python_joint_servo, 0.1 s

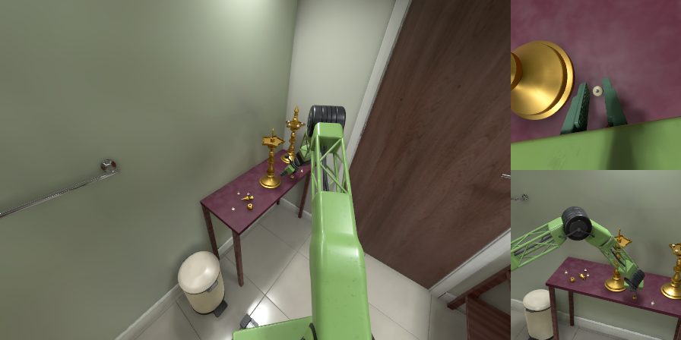R joints 17 60 84 -117 -38 62, 1041 -169 712, 39 45 -80, 75 -66 0, 23. Torso joints 566. Base. Head -9 35. Camera 27 182 1504, 81 -12 -58, -15 -99 0
arm.servo_j([0.303, 1.047, 1.467, -2.043, -0.658, 1.075])
arm.gripper.move(0.023)
torso.move(0.566)
base.move(0.000, 0.000, 0.000)
head.move(-0.150, 0.619)

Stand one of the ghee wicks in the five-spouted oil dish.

arm.gripper.move(0.014)
head.move(-0.148, 0.620)
